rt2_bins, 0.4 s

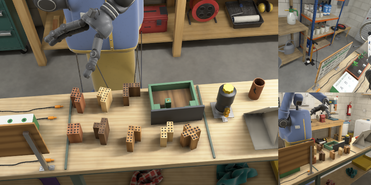R 671 -20 541, 60 -68 -41, -69 -71 16, 152, tips 0 -92 177, 15 90 178, -15 90 178. Base. Camera 1404 217 1258, -62 -2 -78, 1 100 -3

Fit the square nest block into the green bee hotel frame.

0 149 112 89 127 147 152 29 128 139 128 128 117 128 128 117 128 128 128 128
